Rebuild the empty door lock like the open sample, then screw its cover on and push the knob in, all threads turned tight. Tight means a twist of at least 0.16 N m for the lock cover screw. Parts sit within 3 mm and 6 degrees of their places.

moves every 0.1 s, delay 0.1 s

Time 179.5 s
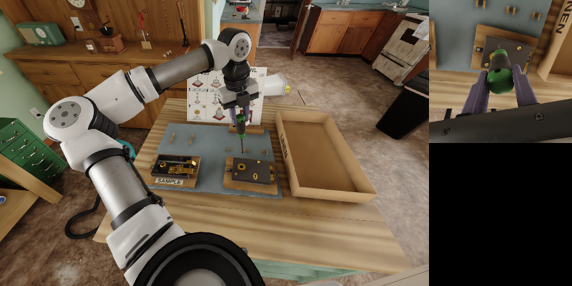C547 R521589353516599499591485540031e436552308

R501500468495451508500e502481491
R501499470496452508500e502492498
R502500472497456507500e503490498
R502506479499468505500e503488496
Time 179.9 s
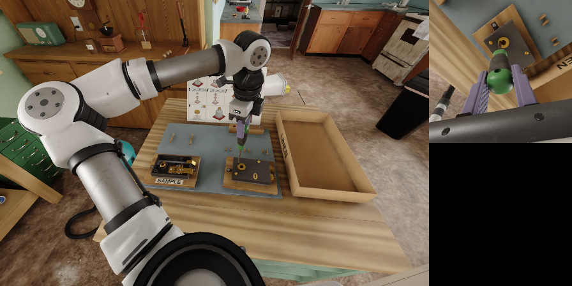C547 R521589339504600500543498590031e436543304

R501511487500480503500
R500509495500490501500
hold
R500500500
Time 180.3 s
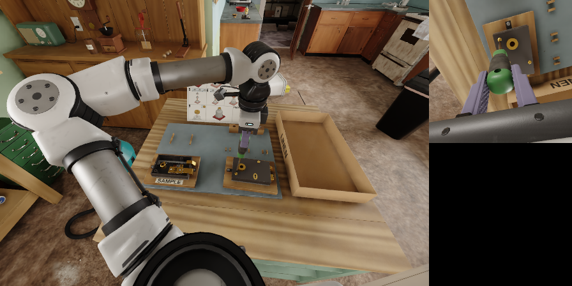C547 R522592334500600500518500598031e437539302

hold
hold
R499500499
R499501498
R499502499
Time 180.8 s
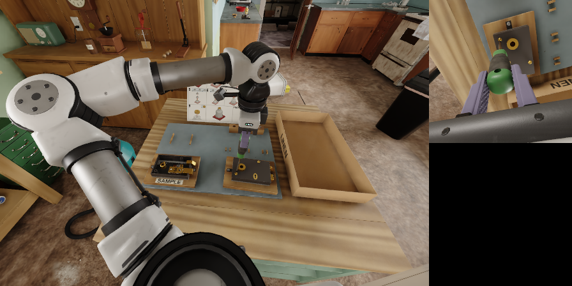C547 R521592334500600500518500598031e437539302

R500503500
R500504500
R500504500
R500503500
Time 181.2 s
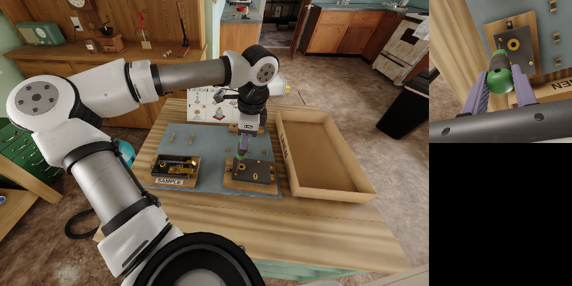C547 R521594334500600500518500598031e437540302

R500503500
R500504500
R500504500
R500500500
hold
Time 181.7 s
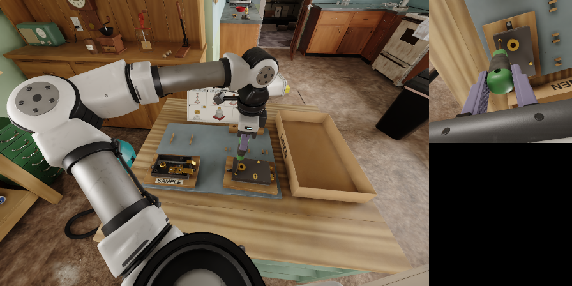C547 R521595334500600501518499598031e437540303

hold
hold
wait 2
R500502499
R500503499499504500500
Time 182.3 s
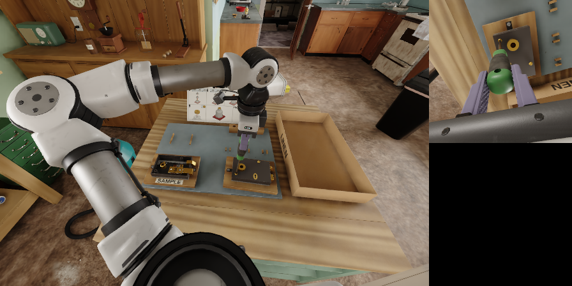C547 R521595334500600501518499598031e436540302

R499503499499523501500
R498503498499545501500
R498503498499556501500e497528512
R497504498500558501500
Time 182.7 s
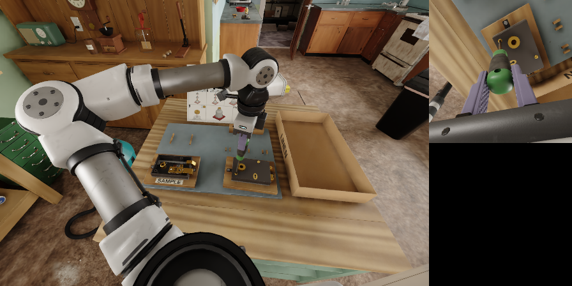C547 R521595334500600501549499587031e436544304

R497504499500559501500
R497504500500559501500e498511503
R497504501500559501500e498505500
R497504501500558501500e498501498
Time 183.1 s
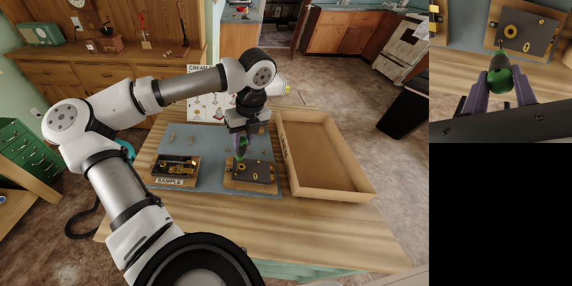C547 R520595333500600501598500520031e435553307

R497504502500558502500e497501498
R497504503500559502500e498502499
R498504503501559501500e498503499
R498504503501558501500e499503500
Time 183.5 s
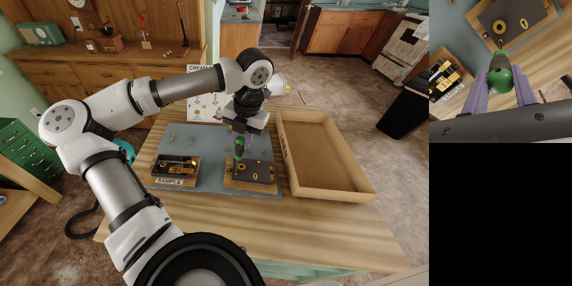C547 R519595334501600501579500439031e434553307

R499504504501558501500e500503501
R500504504501559501500e501501501
R501504504501559501500e501501501
R501504504502559501500e501501501
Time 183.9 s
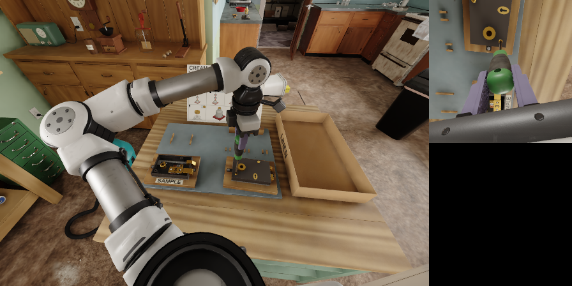C547 R519595335501600500506500400031e434554307

R502504503502559501500e501502502
R502503503501558501500e501502502
R503503503501558500500e502501502
R503504502501559500500e501500501
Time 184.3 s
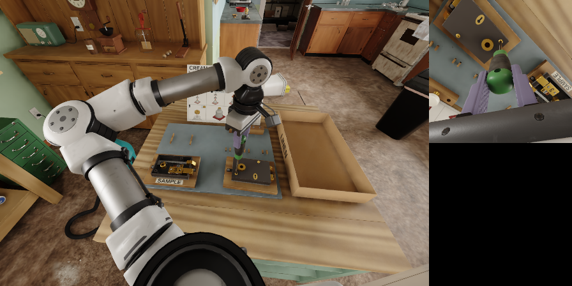C547 R519595336501600500428501430031e435554308

R504504501501559500500e501501502
R504504500501559500500e501502502
R503504500501559500500e501501501
R503504499501559500500e500503501
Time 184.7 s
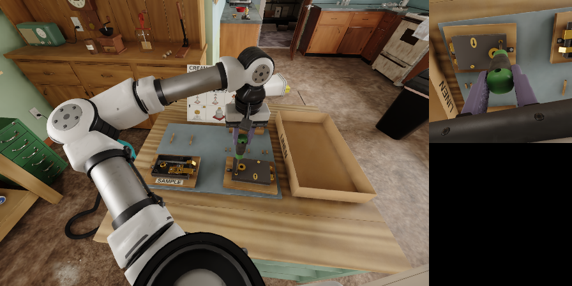C547 R520595336500600500400500509031e436554309

R503504498500558500500e501511505
R502504498500554500500
R501504499500535499500
R501504500500514499500
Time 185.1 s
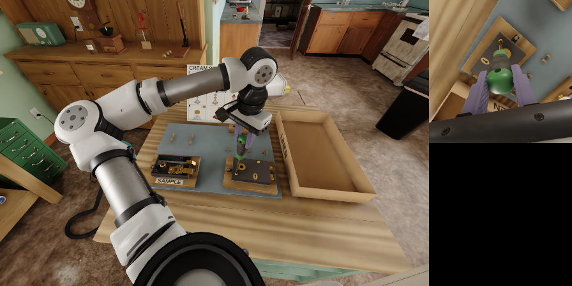C547 R521595335500600500439500579031e437557311

hold
hold
R501501500
R500498500
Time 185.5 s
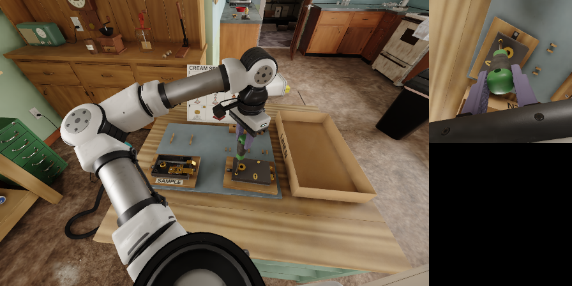C547 R521595335500600500449500586031e437558311

R500497500
R501496500500496499500
R500497501500476499500
R499499502500455500500
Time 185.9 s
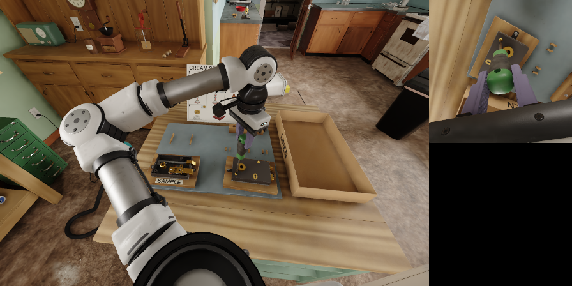C547 R521594335501600500447500585031e437558311

R499500502500444500500
R498500502500442500500e498473487
R497500501500442499500
R497500501500441499500e498484490
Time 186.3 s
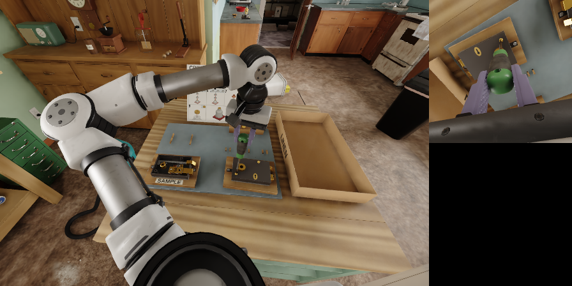C547 R521594336500600500403500526031e436549307

R497500500500441499500e500491494
R498500500500442499500e499500498
R498499499500442499500e499499498
R498499499500441499500e499501499
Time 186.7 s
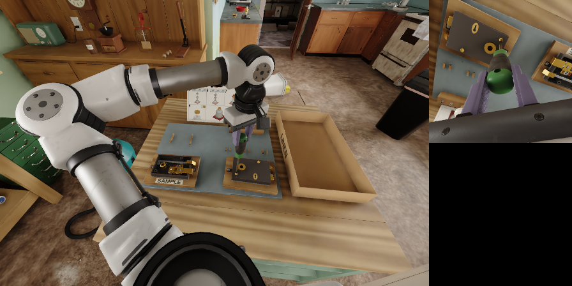C547 R520594336500600501418501443031e435544304

R498500498500441500500e499500499
R498501498499442500500e499500499
R498500498500442499500e498503500
R499499497500441499500e499501500
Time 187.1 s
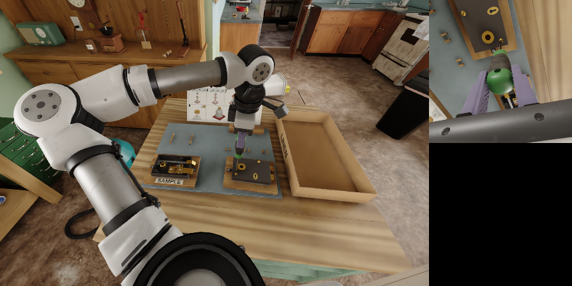C547 R519594335500600501490500400031e435544303

R500500497500441499500e500500500
R501500497500441500500e501500501
R502500498500442500500e501497499
R502499498500442499500e501499500
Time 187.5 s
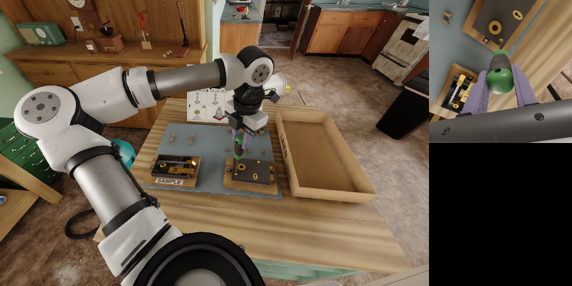C547 R519594334499600500570501429031e435544303

R502499498500441499500e501497499
R502500499500441499500e502499501
R503500500500441500500e502503504
R503500500500445500500e502500503
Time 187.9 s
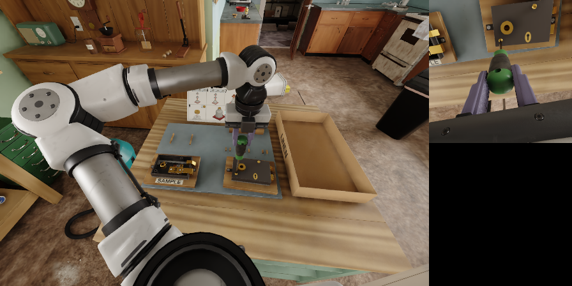C547 R520594334500600500600500507031e435543303

R502500500500466500500
R500500500500488500500
R500500500500498500500
hold
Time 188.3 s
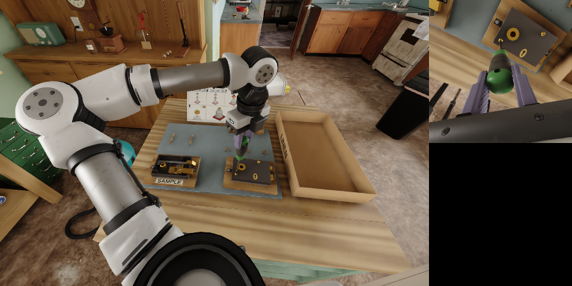C547 R520594334500600500583500556031e436543304

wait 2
R500501500
R500502500
R500502500
R500502500
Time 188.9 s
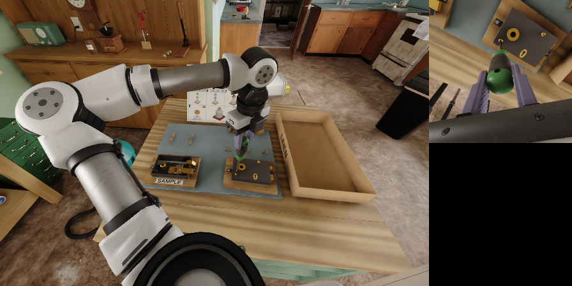C547 R521595334500600500583500556031e436543304

R500503500500503500500
R499502500500522500500
R498502500500542500500
R498502501499552500500e498528511
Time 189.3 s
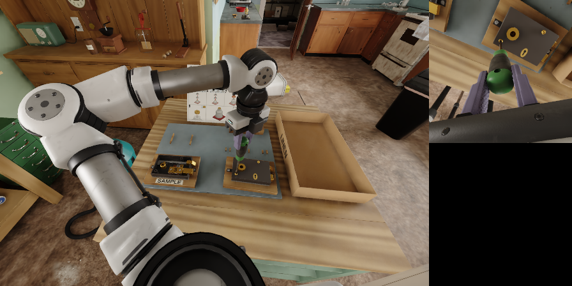C547 R520595334500600500589500545031e436545304

R498502501499554500500
R498502501499554500500e497512503
R498502501499554500500
R498502501500554500500e499500499
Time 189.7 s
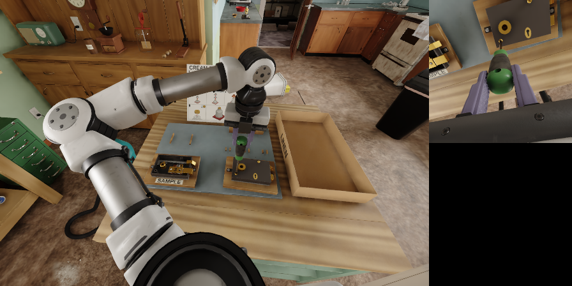C547 R520595334499600500595500470031e435553308

R499502502499554500500e499501500
R499502502499554500500e500498499
R500502502499555500500e500503501
R500502502499554500500e501499500
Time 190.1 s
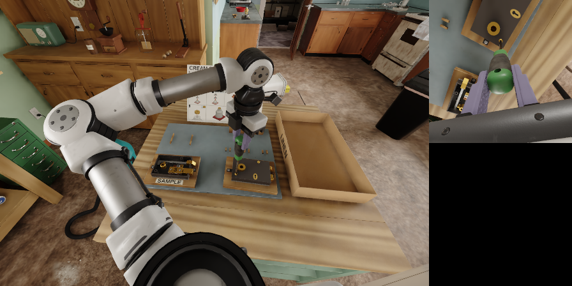C547 R519595335499600500546500411031e435553308

R501502502499553501500e501501502
R501502502499545500500e501500501
R501502501499536500500e501496499
R501502501500531500500
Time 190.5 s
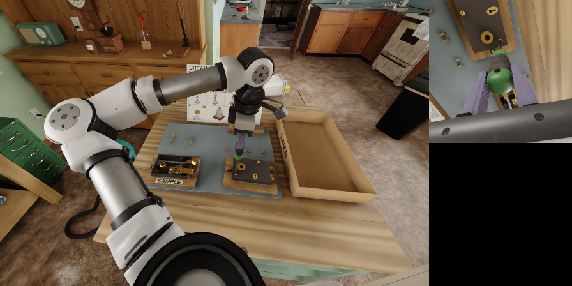C547 R519595336499600500474500403031e435553308

R501502500500530500500
R501502501500530500500e501503502
R501502501500530500500e501493498
R501502501500523500500
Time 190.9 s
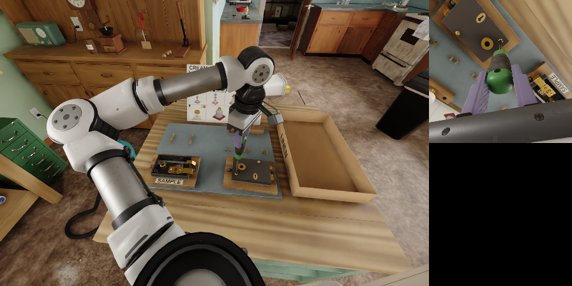C547 R520595336499600500436500423031e436553308

R501502500500516501500
R500500500500495500500
hold
hold
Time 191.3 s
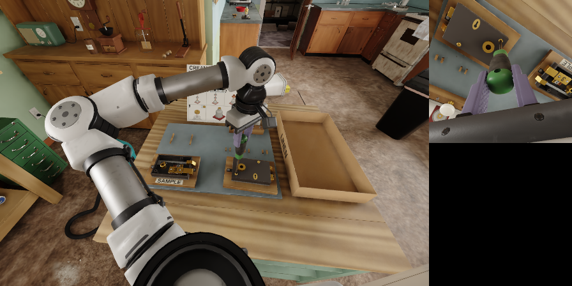C547 R520595336499600500424499435031e436552308

hold
hold
R500497500
R500494500
R500492500
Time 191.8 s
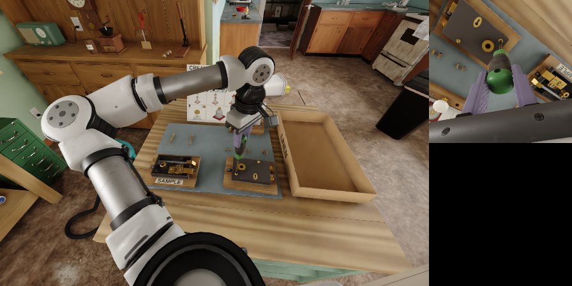C547 R520595336499600500427499432031e436551308

R500491500500499500500
R502491501500492500500
R504492502500483500500
R507495503500471500500
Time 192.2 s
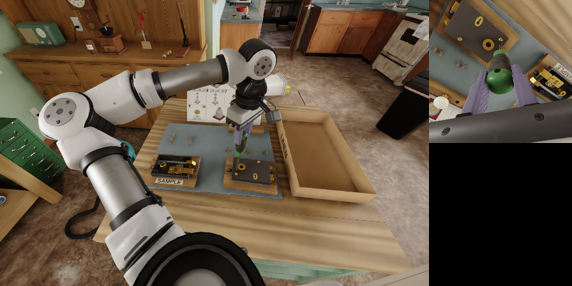C547 R520591336499600500430499428031e437549307

R510497505500461500500
R511499506501455499500e509490503
R511499505501453499500e509497506
R512499505500453499500e510500508
